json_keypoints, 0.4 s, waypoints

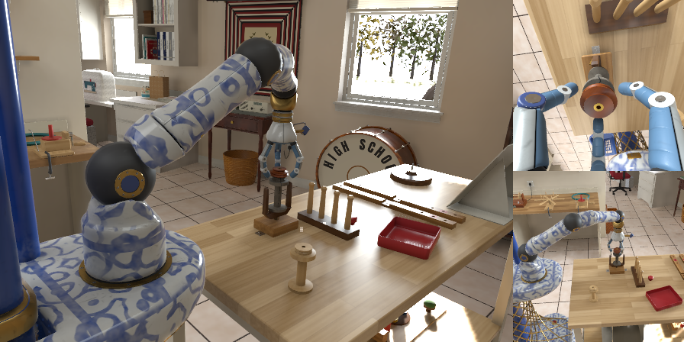R 619 108 186, 0 0 -100, -68 -73 0, 69, tips 0 -42 146, 37 21 146, -37 21 146. Base. Camera -257 -593 518, 71 64 -29, 68 -73 4
{"arm": {"points": [618.5, 108.3, 305.5, 649.2, 140.7, 185.7, 588.8, 76.0, 185.4], "thumb": [0.0, -42.3, 146.1], "index": [36.5, 20.7, 146.1], "middle": [-36.9, 20.9, 146.1]}, "base": [0.0, 0.0, 0.000]}

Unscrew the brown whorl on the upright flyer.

{"arm": {"points": [618.7, 108.5, 305.6, 640.9, 132.9, 185.7, 597.6, 84.3, 185.5], "thumb": [0.0, -29.1, 146.5], "index": [25.2, 14.7, 146.5], "middle": [-25.6, 14.4, 146.6]}, "base": [-0.1, -0.1, 0.000]}
